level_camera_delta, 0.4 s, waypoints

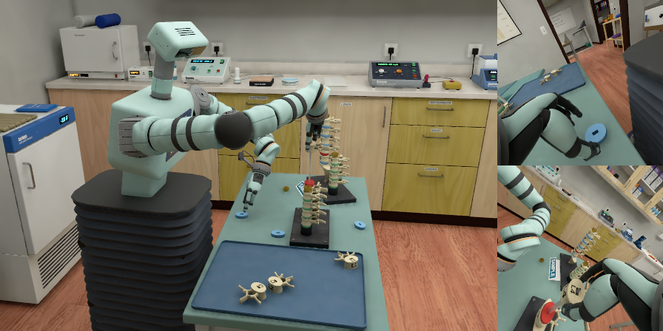R 187 456 1350, -14 99 6, 46 1 89, 25, tips 14 14 104, 13 65 105, 6 38 53. L -20 680 1388, -37 93 -1, -2 0 100, 33, tips 13 -8 104, 13 -70 105, 5 -36 62. Base. Camera 724, 0 36 93, 100 1 0

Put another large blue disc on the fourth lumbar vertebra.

R500534500504500506485t501518496i502483497m500500500 L489526500501499500490t500496500i500504500m500499500 B500500500
